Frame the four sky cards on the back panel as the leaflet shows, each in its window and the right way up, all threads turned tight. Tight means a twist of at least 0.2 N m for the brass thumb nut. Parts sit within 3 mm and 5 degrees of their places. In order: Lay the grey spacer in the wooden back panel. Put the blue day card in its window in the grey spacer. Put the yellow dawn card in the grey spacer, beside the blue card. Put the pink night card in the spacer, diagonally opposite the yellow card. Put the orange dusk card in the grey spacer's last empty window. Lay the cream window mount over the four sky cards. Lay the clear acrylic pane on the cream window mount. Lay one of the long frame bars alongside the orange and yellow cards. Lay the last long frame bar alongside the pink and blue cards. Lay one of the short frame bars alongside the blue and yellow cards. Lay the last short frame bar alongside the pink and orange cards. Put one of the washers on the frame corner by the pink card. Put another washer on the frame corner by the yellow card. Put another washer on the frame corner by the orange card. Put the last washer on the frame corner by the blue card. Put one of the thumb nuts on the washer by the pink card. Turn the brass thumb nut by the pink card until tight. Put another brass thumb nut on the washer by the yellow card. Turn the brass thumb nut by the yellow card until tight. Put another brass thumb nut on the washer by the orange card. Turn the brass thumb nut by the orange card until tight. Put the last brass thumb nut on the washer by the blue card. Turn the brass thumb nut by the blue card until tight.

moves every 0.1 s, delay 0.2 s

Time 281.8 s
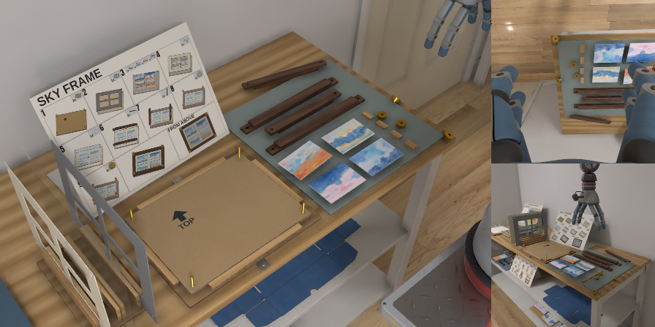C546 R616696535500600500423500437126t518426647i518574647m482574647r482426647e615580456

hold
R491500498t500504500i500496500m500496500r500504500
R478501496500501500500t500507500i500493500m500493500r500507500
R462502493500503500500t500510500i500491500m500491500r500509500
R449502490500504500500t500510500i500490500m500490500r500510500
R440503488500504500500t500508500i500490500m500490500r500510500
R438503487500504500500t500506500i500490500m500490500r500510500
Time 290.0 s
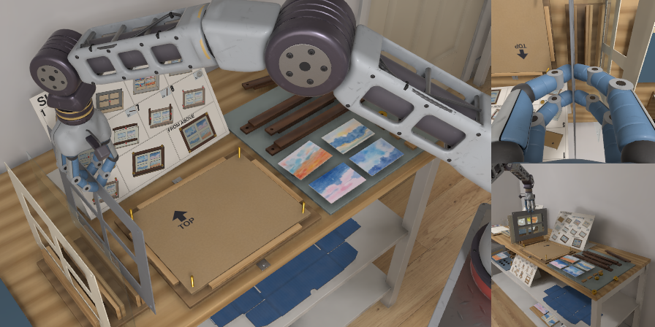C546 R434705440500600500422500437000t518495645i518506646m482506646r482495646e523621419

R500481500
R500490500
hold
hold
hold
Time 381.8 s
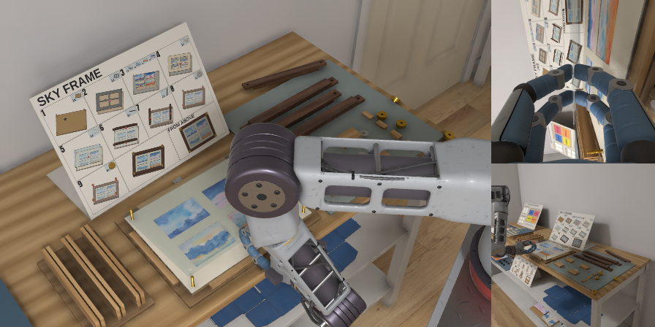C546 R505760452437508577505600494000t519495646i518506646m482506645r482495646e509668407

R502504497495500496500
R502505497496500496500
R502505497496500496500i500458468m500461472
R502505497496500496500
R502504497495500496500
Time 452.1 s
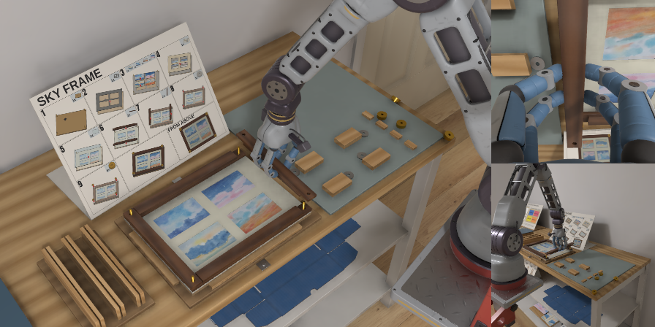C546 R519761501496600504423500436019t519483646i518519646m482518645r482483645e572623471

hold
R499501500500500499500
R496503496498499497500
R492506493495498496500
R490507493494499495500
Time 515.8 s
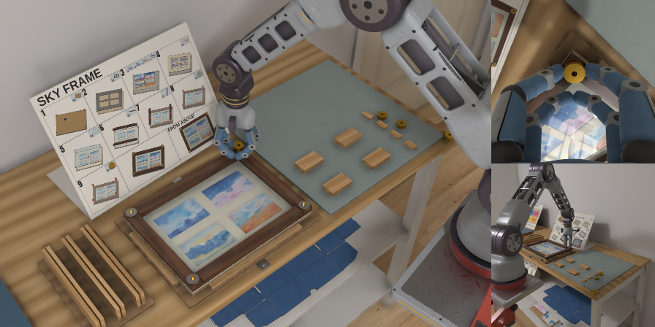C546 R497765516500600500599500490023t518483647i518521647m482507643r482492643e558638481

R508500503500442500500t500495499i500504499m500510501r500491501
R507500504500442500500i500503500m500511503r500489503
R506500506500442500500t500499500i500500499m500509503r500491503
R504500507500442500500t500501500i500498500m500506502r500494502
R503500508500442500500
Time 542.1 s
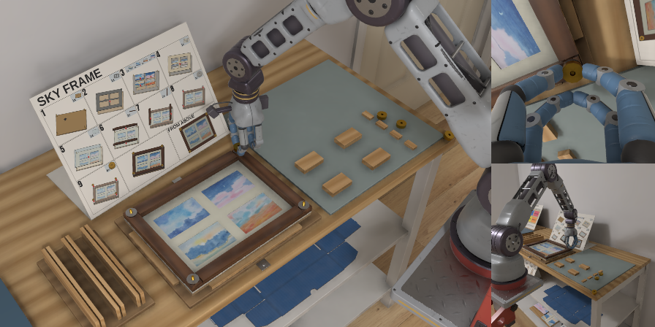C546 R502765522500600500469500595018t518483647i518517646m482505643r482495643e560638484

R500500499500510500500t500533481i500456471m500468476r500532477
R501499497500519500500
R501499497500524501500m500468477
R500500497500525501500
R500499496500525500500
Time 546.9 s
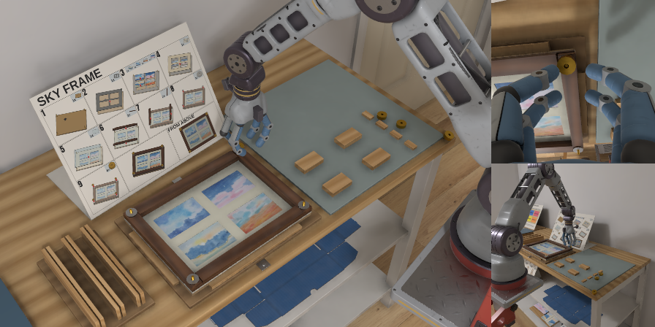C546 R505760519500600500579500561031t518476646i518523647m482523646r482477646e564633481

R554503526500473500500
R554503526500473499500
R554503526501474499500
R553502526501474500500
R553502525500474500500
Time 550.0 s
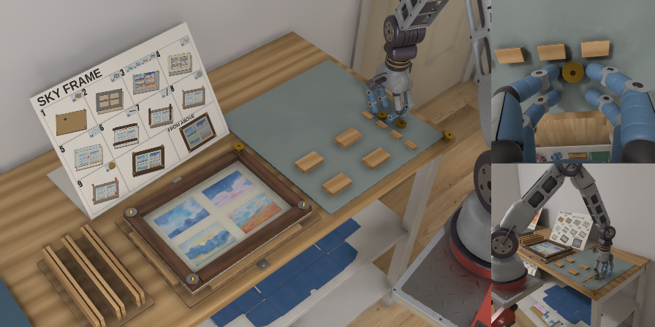C546 R595774562500600500441500581031t518476646i518523647m482523646r482477646e608632512

Rt500504500i500494499m500496500r500504500
Rt500499500i500499500m500496500r500504500
Rt500504499i500495499m500497499r500503499
Rt500511496i500487495m500489496r500511496
Rt500516494i500479491m500483492r500518492
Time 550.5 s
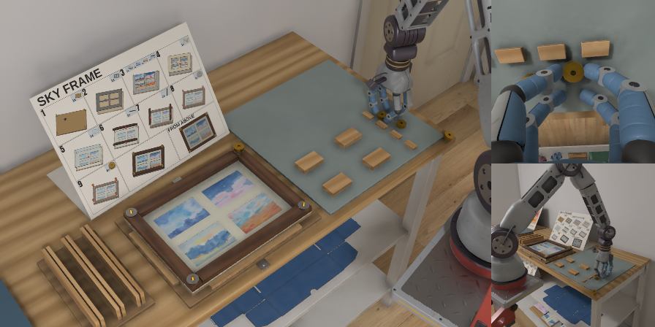C546 R595774562500600500441500581023t518481647i518520647m482516646r482484646e608632512

Rt500516493i500477490m500484492r500517492
Rt500516494i500477491m500489495r500511495
hold
hold
R498488498500499500500
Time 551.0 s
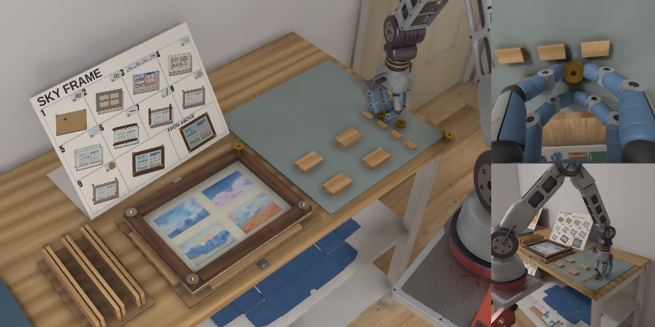C546 R595774562500600500441500581019t518484646i518518646m482506642r482495642e608632512

R494478493501495500500
R481480478501482501500
R467490461500468500500
R460494453499462500500
R459495451499461500500
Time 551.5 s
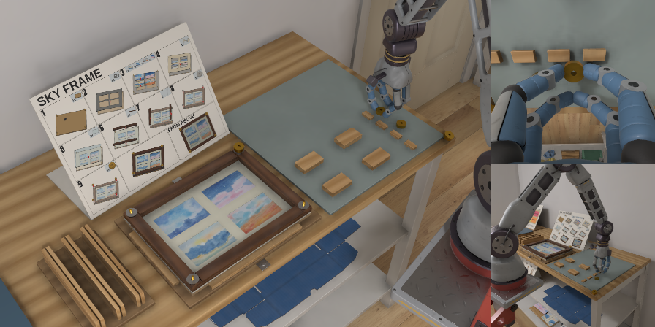C546 R591768558500600501432499573019t518484647i518519646m482506642r482494642e607627506

R459495451500460500500
R458495451500460500500
R459495451499460500500
R459495451499460500500
R459496451499460501500
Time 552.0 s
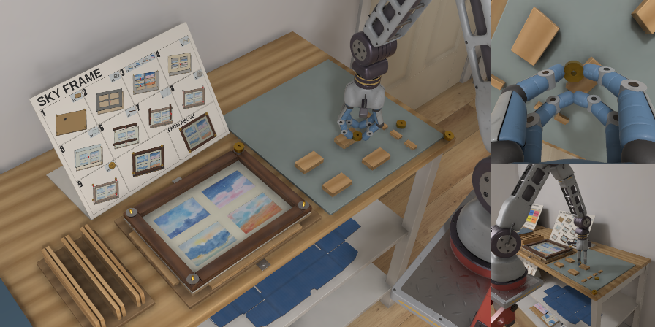C546 R569765532500600501400500509019t518484647i518519646m482506642r482494643e595621491

R458496452499460501500
R458495452499460500500
R458495451499461500500
R458495451499461501500
R458495452499460501500
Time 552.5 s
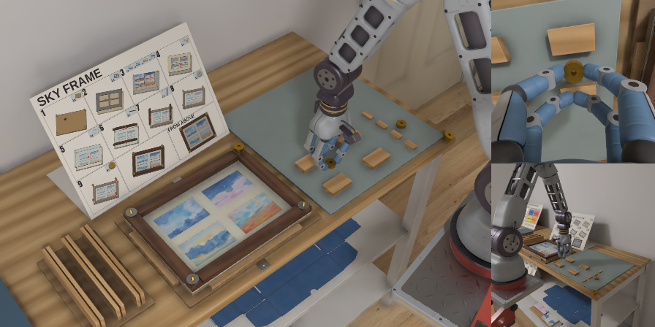C546 R547763506501600500421501439019t518484647i518519646m482506642r482494643e584618476

R459495452500460500500
R458496451500461500500
R458496451499461500500
R458496452499460500500
R458495452499460500500
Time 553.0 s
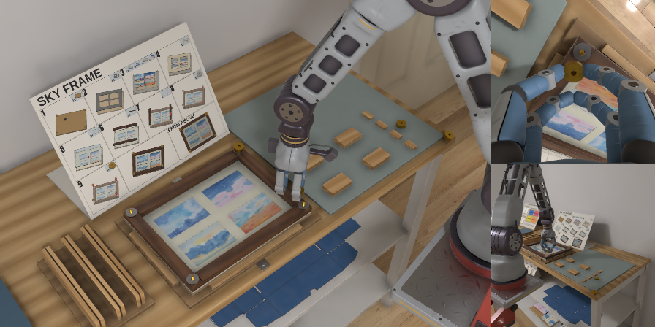C546 R525760479501600501483501401019t518484647i518519646m482506642r482494643e574619461

R458495451499460501500
R459496451499461501500
R459495451499461500500
R458496452500460500500
R458496452500460500500
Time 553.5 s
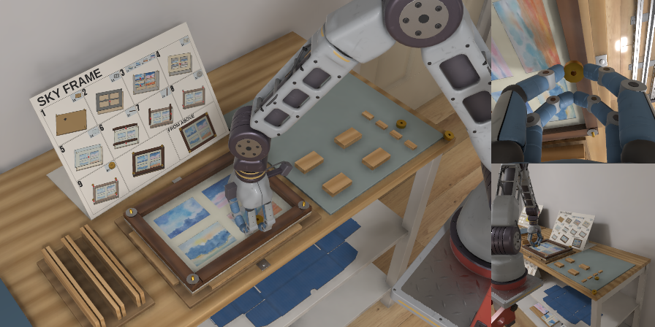C546 R502757453500600500554500416019t518484647i518519646m482506642r482494643e564623447

R459496452499461500500
R462495455499464501500
R470496465499472501500
R480498476500481500500
R490500488500490500500
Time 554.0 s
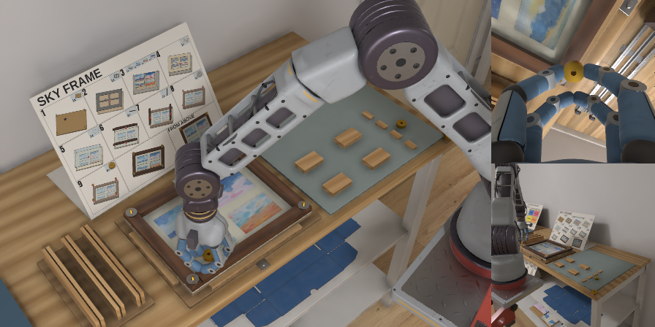C546 R480755427501600500596500473019t518484647i518519646m482506642r482494643e553632434

hold
R500500501499500501500
hold
hold
R500509504
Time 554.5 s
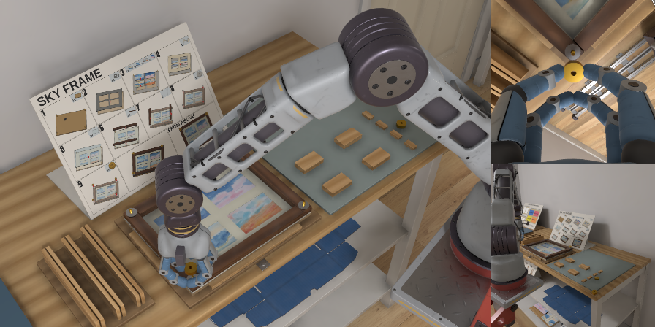C546 R475755421501600500600500491019t518484647i518519646m482506642r482494643e550635431

R500518507
R501519507
R501513504
R500507502
hold
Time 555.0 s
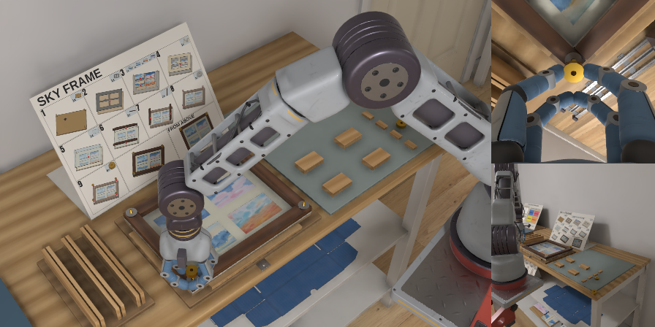C546 R475760423500600500600500491019t518484647i518519646m482506642r482494643e548638432

hold
hold
R500501500
R500503500
R500505500
R501505500
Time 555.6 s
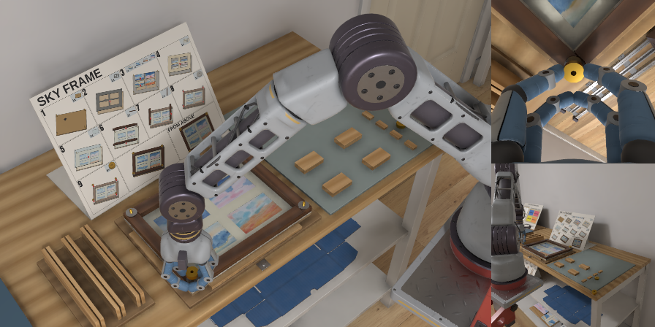C546 R475762423500600500600500491019t518484647i518519646m482506642r482494643e547639432

R501504500
R500504500
R500504500
R500500500
hold
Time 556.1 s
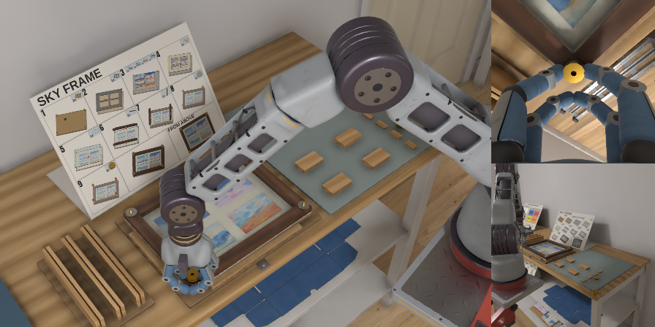C546 R475765423500600500600500491019t518484647i518519646m482506642r482494643e546640432

hold
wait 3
R498500501500511500500
R496500501500525500500
R494501503500540500500
R493501504500552500500
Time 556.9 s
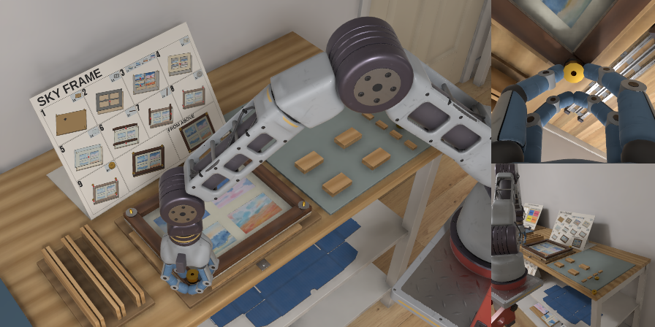C546 R475764423500600500598500479018t518484647i518519647m482506642r482494643e546640432

R494500506500558500500
R495500507500559500500
R497501508500559500500
R499500509500559500500
R501500509500559500500
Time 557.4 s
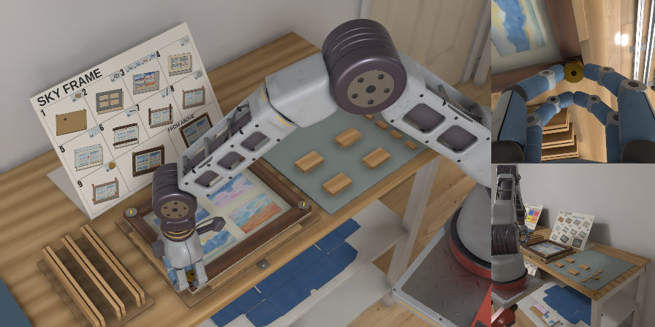C546 R472764426500600500537500407018t518484647i518519647m482506642r482494643e544641433

R502501509500559500500
R504500508500559501500
R506500506500559501500
R507501505500559500500
R508501504499559500500
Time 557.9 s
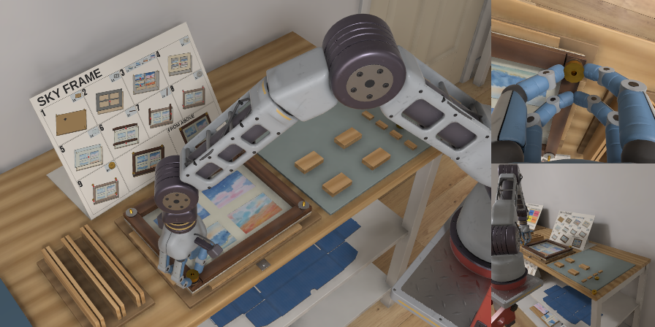C546 R473764431500600500435500424018t518484647i518519647m482506642r482494643e545641436

R508500502500559500500
R509500500500559500500
R508500498500559500500
R508501496500559500500
R506501494500559500500
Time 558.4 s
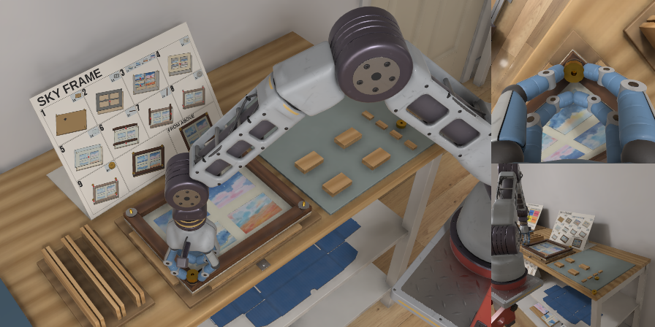C546 R477764432500600500403500523018t518484647i518519647m482506642r482494643e547638437

R505500493500559500500
R504500492500560500500
R502500492500560500500
R500500492500559500500
R498501492500559500500i499477490
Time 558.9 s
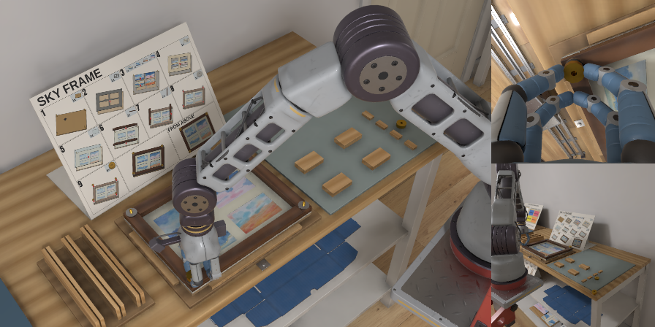C546 R480765428500600500476500597018t518484647i518519647m482506642r482494643e548637435

R496501492500559500500
R495500493500559500500
R493500495500559500500i499477490
R493501496500555500500i499477490
R495501498500535500500i499477490
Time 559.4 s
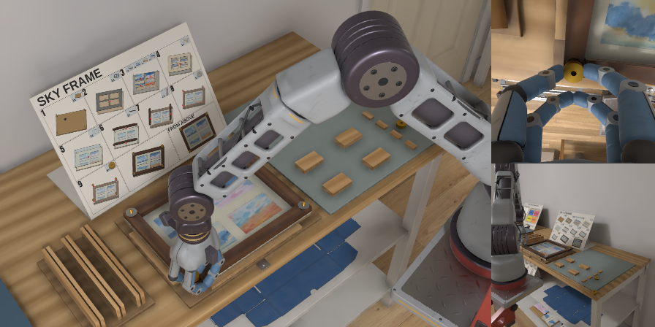C546 R478765424500600500575500566018t518484647i518519647m482506642r482494643e548638433

R498500499500513500500i499477490
R500500500i499477490
R500500500500500500500i498477490
Rt500512495i499482493m500492496r500508496
R500501500500499500500t500504499i500494498m500497499r500503499
R501500501500496500500t500499500i500501500m500501500r500499500
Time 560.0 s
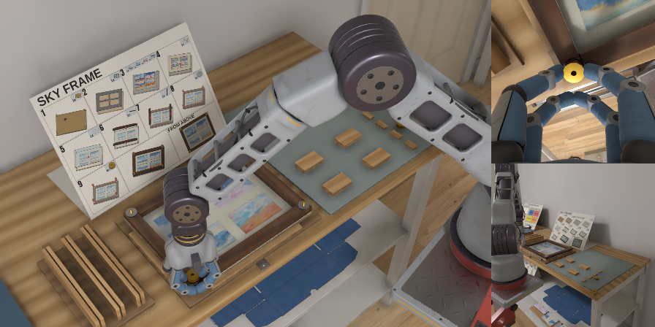C546 R477765423500600500596500529018t518484647i518519647m482506642r482494643e547639432

R503500502500481500500
R505501503500465500500t500499500m500501500r500499500
R506501504500453500500i500500499
R506500505500446500500t500498500i500502500m500503500r500497500
R505500507500443500500t500496499i500504500m500508501r500492501
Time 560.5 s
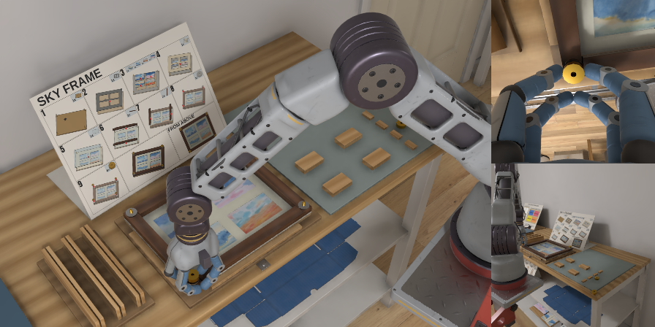C546 R478765424500600500584500554023t518482647i518521647m482507643r482493643e547638432

R504500508500442500500i500503500m500510502r500490502
R501500508500442500500t500499500i500501500m500509503r500490503
R499499508500442500500i500499500m500507502
R498500508500442500500i500498500m500504502r500496502
R496500508500442500500m500503501
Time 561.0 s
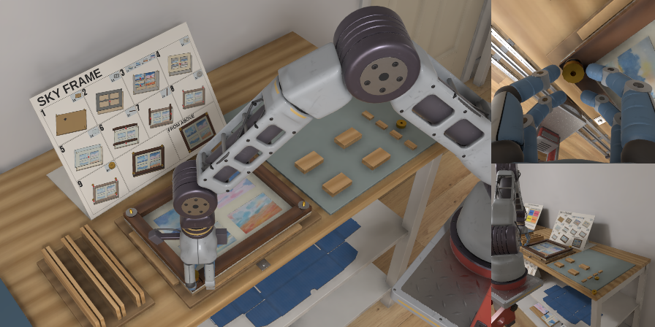C546 R480765428500600500496500600030t518478646i518524647m482517645r482483645e548637434

R494500507500442500500r500498500
R494500505500442500500r500499500
R493500503500442500500
R492500502500442500500
R491500501500442500500
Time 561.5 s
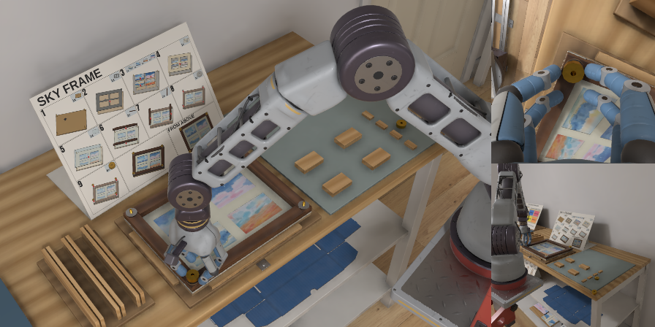C546 R478765432500600500406500534027t518478647i518522647m482521646r482479647e547638436

R491500499500442500500
R492500497500442500500
R494500495500442500500
R494500493500442500500
R495500492500442500500
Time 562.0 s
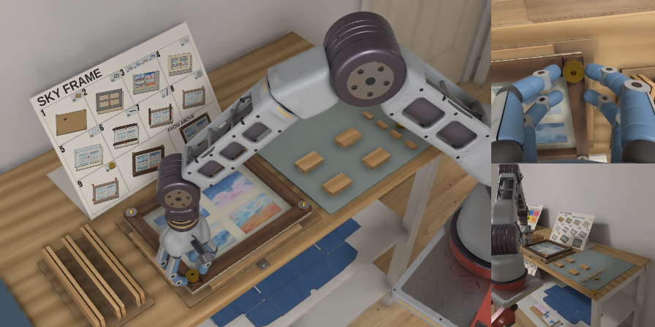C546 R473765431500600499425500434027t518478647i518522647m482522646r482478647e545640436

R497500491500442501500
R500500491500442501500
R502500491500442500500
R503500492500442500500
R504500493500442500500
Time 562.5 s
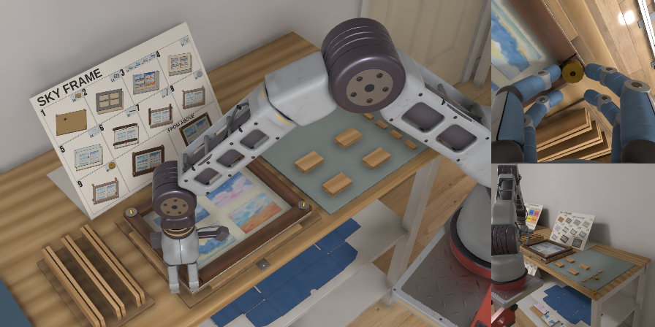C546 R472765427500600500523500403027t518478647i518522647m482522646r482478647e544642434

R506500494500442500500
R508500496500442500500
R508500497500446500500
R505500499500466500500
hold
